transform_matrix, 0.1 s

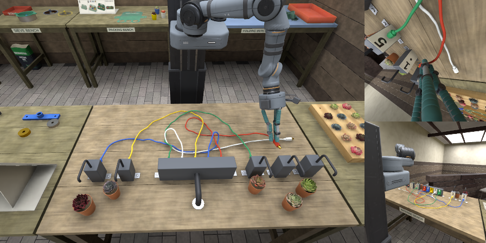R 584 354 80, 58 15 -80, -78 -19 -60, 13. Base. Camera 1082 -66 719, -69 2 -72, 3 100 0
matrix: 0.243 -0.779 0.578 0.584 -0.970 -0.193 0.147 0.354 -0.003 -0.596 -0.803 0.080; gripper: 0.013
base: 0.000 0.000 0.000

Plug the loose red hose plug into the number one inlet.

matrix: 0.080 -0.795 0.601 0.597 -0.997 -0.063 0.049 0.353 -0.002 -0.603 -0.798 0.068; gripper: 0.000
